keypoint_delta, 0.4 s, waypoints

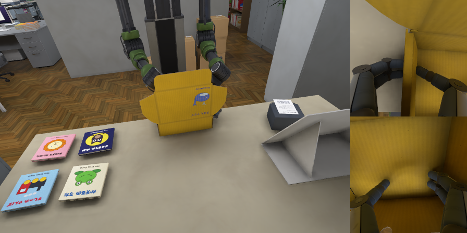R -54 576 756, -1 100 0, -99 -1 -15, 80, tips 0 -50 146, 12 48 146, -12 47 147. L 113 577 713, 1 88 -47, -99 -5 -12, 18, tips 0 20 129, 12 -16 129, -12 -16 129. Base. Camera 595, -5 61 79, 100 8 0

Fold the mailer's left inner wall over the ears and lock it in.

R501511502491501498500497500t500501501i500499500m500498500 L503500499517500502481498497t500481489i500509497m500509497 B500500500
